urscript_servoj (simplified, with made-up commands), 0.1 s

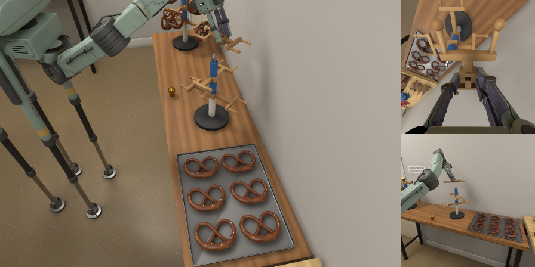R joints 25 122 -77 61 -94 106 -114, 857 52 373, 41 -24 -88, 51 86 0, 33. Torso joints 603. Base. Camera 895 -870 871, -8 66 -74, 99 12 0
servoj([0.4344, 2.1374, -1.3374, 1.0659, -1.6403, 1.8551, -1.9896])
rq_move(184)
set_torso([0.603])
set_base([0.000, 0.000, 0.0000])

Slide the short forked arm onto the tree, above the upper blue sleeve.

servoj([0.4707, 2.1356, -1.3220, 1.1001, -1.6314, 1.8539, -1.9845])
rq_move(203)
